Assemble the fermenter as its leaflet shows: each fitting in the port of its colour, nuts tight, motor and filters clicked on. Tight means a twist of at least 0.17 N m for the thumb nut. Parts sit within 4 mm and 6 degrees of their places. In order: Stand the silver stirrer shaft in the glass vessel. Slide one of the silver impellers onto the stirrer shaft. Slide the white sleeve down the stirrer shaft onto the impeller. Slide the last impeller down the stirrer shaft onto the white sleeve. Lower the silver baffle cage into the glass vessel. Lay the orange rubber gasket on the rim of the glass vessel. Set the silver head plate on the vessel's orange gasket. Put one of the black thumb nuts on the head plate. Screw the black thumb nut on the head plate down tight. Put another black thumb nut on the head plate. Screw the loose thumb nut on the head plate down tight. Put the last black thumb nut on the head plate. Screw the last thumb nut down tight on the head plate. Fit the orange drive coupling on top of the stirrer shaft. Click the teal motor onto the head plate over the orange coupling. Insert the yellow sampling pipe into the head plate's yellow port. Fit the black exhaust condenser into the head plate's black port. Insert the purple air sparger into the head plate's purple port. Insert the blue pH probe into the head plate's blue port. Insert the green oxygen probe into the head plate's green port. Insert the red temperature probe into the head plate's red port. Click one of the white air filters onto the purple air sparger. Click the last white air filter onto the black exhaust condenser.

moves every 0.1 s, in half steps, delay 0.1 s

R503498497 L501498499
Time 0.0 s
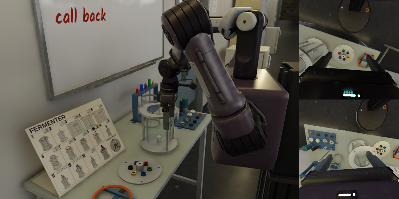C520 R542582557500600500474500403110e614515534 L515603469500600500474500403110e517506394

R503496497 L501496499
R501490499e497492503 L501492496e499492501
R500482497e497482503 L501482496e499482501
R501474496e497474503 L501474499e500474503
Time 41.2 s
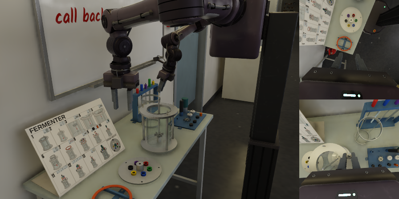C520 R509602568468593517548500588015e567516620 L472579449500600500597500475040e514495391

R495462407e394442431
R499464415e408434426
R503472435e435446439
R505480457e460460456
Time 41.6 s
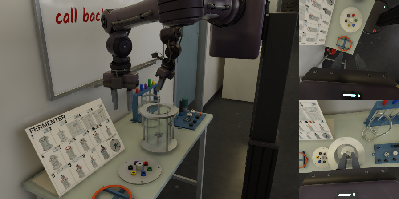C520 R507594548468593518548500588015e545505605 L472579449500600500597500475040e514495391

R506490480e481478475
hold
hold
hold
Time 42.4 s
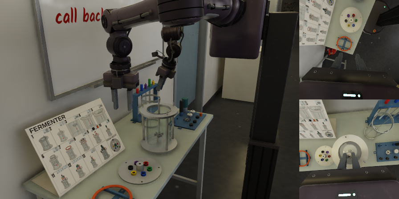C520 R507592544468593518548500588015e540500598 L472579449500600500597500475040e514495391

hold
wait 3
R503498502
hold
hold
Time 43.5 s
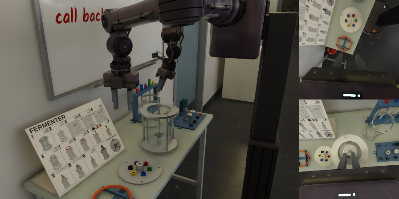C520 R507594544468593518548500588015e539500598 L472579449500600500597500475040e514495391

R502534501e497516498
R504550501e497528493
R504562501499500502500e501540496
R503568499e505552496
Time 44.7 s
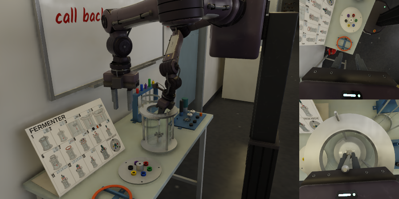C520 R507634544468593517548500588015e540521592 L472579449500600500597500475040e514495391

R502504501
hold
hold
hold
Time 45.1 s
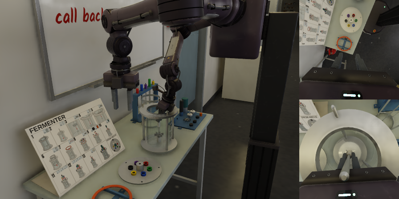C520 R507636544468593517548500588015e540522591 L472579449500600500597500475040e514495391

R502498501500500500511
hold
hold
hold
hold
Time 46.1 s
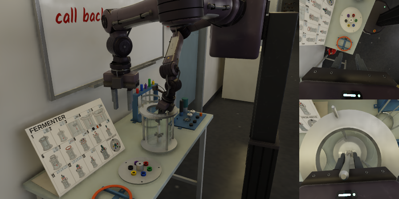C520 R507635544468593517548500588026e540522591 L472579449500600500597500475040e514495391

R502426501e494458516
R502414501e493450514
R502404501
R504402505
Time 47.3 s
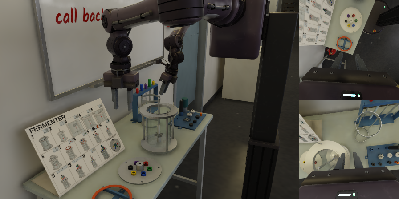C520 R514607573469593518551500586030e558501617 L472579449500600500597500475040e514495391

R546546579499504502500e605534549
R551550578e605532537
R555556573500502500500e596530526
R556558567500502500500e588532513
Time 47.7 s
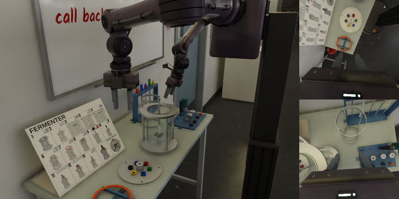C520 R524618590469593519553500585060e579507627 L473579449500600500597500475040e514495391

R556560560500502500500e575524510
R559562556500504500500e565524503
R560564550e552522498
R563568547499502502500e542526495
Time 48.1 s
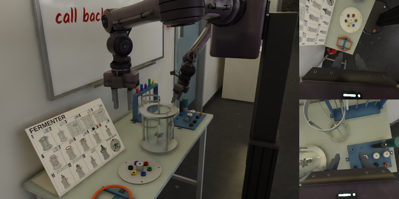C520 R536632603471594520555500583060e597513629 L473579449500600500597500475040e514495391

R563570542501502503500
R562570537502502501500e518530491
R559572530500502500500e511536488
R552572523
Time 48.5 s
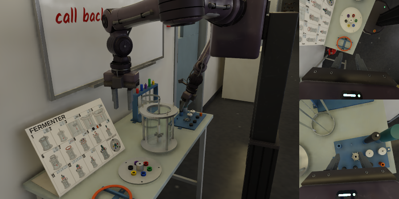C520 R550648612471593521556500583060e604519628 L473579449500600500597500475040e514495391

R534558513499502502500
R520540506
R512520501
hold
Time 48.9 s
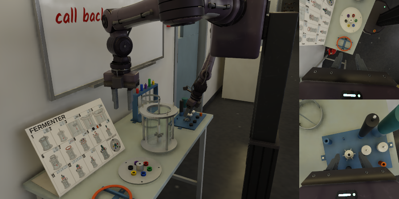C520 R556660615470593520557501582060e603526625 L473579449500600500597500475040e514495391

R503500499
hold
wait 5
R501498498
hold
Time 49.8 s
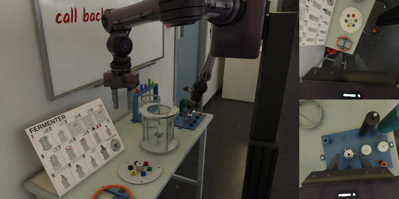C520 R557660615470593520557500582060e603526625 L473579449500600500597500475040e514495391

R501500498
R501500498
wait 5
R500510500500492500500
R501522498500484500500
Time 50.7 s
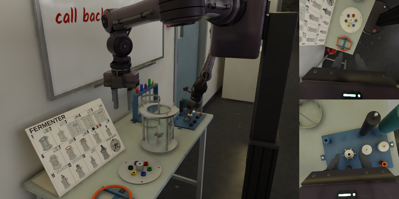C520 R557660615470593520557500582060e603526625 L473579449500600500597500475040e514495391

R501532498500486500500
R498536499500492500500
R501522498500496500500
R501506498
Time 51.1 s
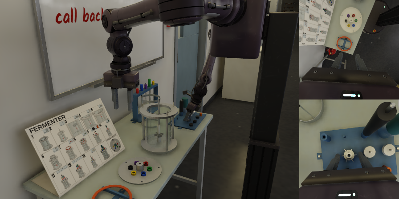C520 R556667615469593517549500587060e599531623 L473579449500600500597500475040e514495391

hold
R501498498500500500460
R503498499500500500460
R502498501502500501460
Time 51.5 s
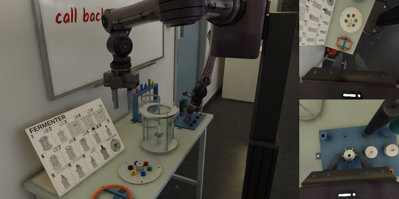C520 R556668615469593517549500587060e599532622 L473579449500600500597500475040e514495391

R502500501502500501460
R501500498500500500490
R503500499500500500490
R503500499500500500490
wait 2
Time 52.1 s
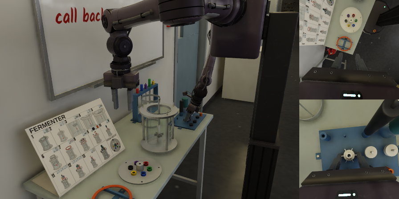C520 R556668615469593518549500587049e599532622 L472579449500600500597500475040e514495391

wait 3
R492472494500496500500
R478442490500490500500
R461424483500482500500
R451416472500474500500
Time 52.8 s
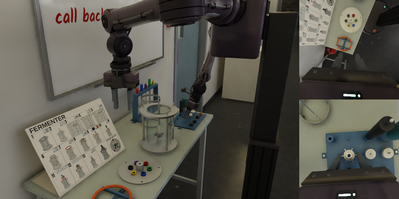C520 R553660613468593516544500590049e601527625 L473579449500600500597500475040e514495391

R443414467500472500500
R442418464500472500500
R446418459500472500500
R448420455500472500500
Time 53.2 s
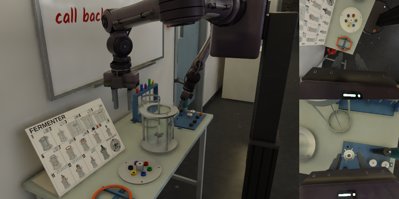C520 R540641606465593509524500597049e604517628 L472579449500600500597500475040e514495391

R446422452500470500500
R448424448500470500500
R450428442500470500500
R449430437500468500500
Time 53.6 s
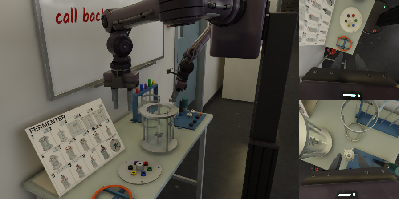C520 R528624595464593501501499600049e603511630 L473579449500600500597500475040e514495391

R451434429498466499500e448484502
R455440424498466499500e439486498
R458448419500466500500e431490492
R460456413500464500500
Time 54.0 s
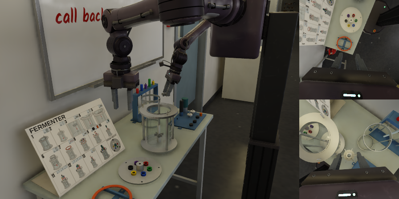C520 R517610579465593491475500597049e593508630 L472579449500600500597500475040e514495391

R465464409500464500500
R469468407499464502500
R479472406499464502500
R485476411500468500500
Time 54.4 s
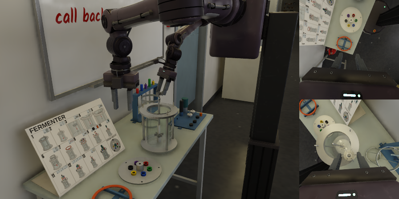C520 R509602558469593482449500586049e576508626 L472579449500600500597500475040e514495391

R492480430500476500500
R495484453500482500500
R500492478
R503498495497498501500
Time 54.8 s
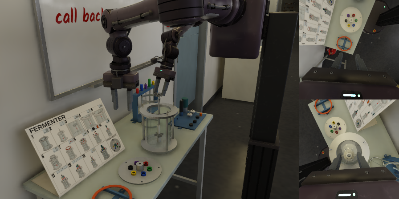C520 R507599544473594477435499576049e564508620 L472579449500600500597500475040e514495391

hold
hold
hold
hold
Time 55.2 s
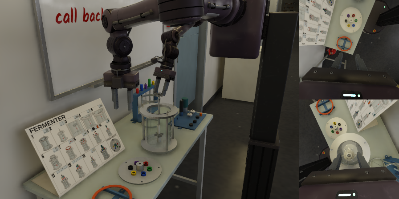C520 R507599544473593476435500576049e564508620 L473579449500600500597500475040e514495391

hold
hold
hold
hold
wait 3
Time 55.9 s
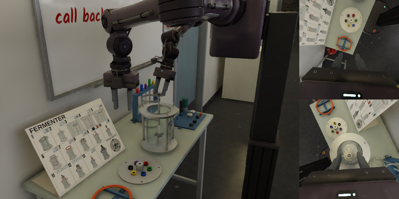C520 R507599544473593476435500576049e564508620 L472579449500600500597500475040e514495391

R503498502
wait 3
R502512501502500501500e490500493
R502526501503500499500
R503532499
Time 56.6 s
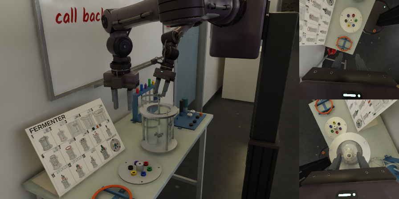C520 R507601544473593477435499576049e564508620 L472579449500600500597500475040e514495391

R504536501
R503550502
R504566501
R503570499
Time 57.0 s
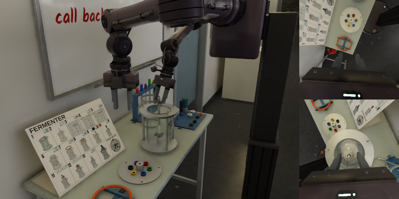C520 R507611544473594477435500576049e562512618 L472579449500600500597500475040e514495391

R502570501
R502570501
R503568502
R503556502
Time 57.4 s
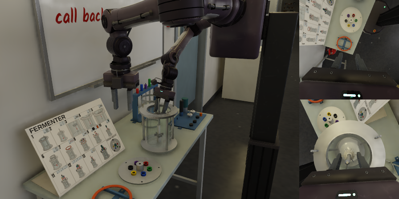C520 R507627544473594477435500576049e561521615 L472579449500600500597500475040e514495391

R503544502
R502522501
R503506499
hold
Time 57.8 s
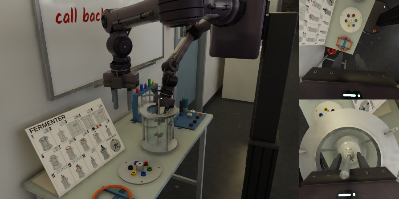C520 R507636544473594477435500576049e561526612 L472579449500600500597500475040e514495391

R504498501
hold
R503498502500500500510
R502498501500500500508
hold
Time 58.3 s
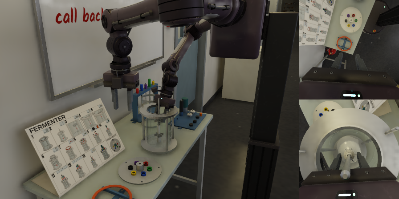C520 R507636544473594477435500576049e561526612 L472579449500600500597500475040e514495391

hold
hold
hold
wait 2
R503474502
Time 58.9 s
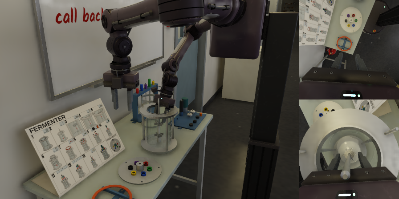C520 R507635544473594477435500576057e561526612 L472579449500600500597500475040e514495391

R503446502
R502424501e501458520
R503412499e501452520
R503402499e504450519
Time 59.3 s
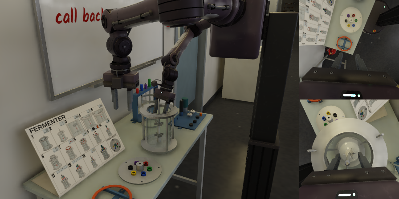C520 R507625544473594477435500576057e561521615 L472579449500600500597500475040e514495391

R499400504e503448517
R490418525502500497500
R481442550506500492500
R471474575508500488500
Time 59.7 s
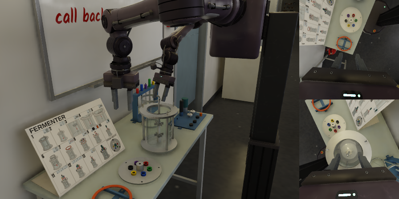C520 R506605546473594478435499576057e563509619 L473579449500600500597500475040e514495391

R466502593511500488523
R471518601512500486500
R478524601512500486500
R485526601511500488500
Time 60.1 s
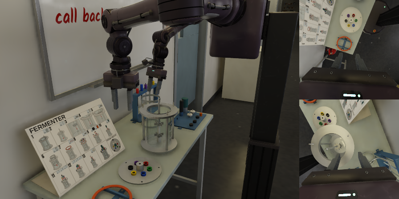C520 R499603566483597485435500576057e563505620 L472579449500600500597500475040e514495391

R492528601511500488500
R497532602511500491500
R500536601511500491500
R505538597509500489500
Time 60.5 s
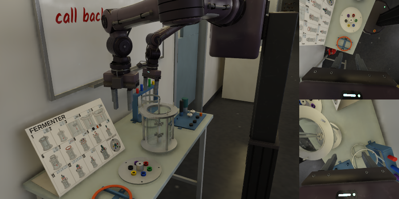C520 R496610588492599493435500576080e562505619 L472579449500600500597500475040e514495391

R507538587508500491500
R509532566507500493500
R508526542
R505512518503500499500
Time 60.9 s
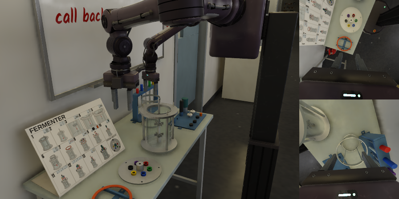C520 R497619607499600499435500576080e559507617 L472579449500600500597500475040e514495391

R504502505
hold
hold
hold
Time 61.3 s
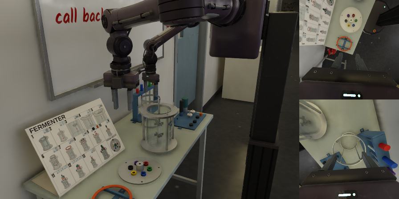C520 R497620609500600500435500576080e559508617 L473579449500600500597500475040e514495391

hold
hold
R503516499500496500500
R501534498500494500500
R502538497500496500500
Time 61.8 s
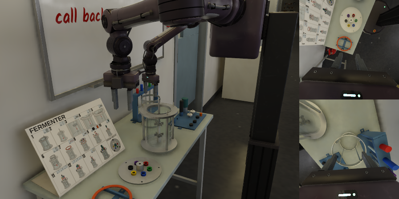C520 R497623609500600500433500575080e558509616 L472579449500600500597500475040e514495391

R501530498500498500522
R503516499
R502502501
hold
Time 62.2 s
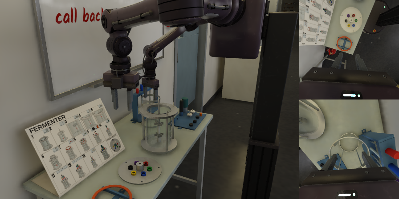C520 R497629608500600500432500574080e556513614 L472579449500600500597500475040e514495391

hold
hold
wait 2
R503470499
R502438497
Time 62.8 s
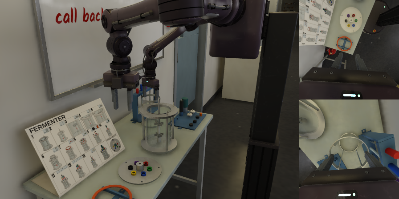C520 R497628609500600500432500574098e556513614 L472579449500600500597500475040e514495391

R500414493499498502500e508446517
R502404487500496500500e510440514
R500398478500496500500e507448512
R498402470500494500500
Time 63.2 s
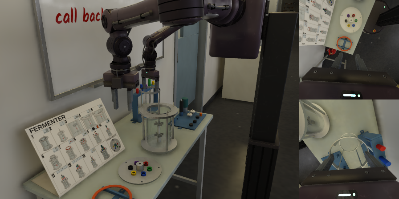C520 R497612607500600500431500573098e559502618 L472579449500600500597500475040e514495390

R498404463500492500500
R498408456500492500500
R498410448500490500500
R502414443500488500500e487444484
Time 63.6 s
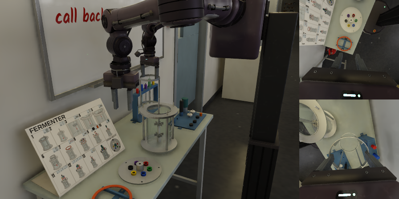C520 R496591599500600501428499569098e561492619 L472579449500600500597500475040e514495391

R502418439500488500500e484430477
R505422436498488499500e483434472
R507426428498486499500e484440470
R510432425500484500500e485446468
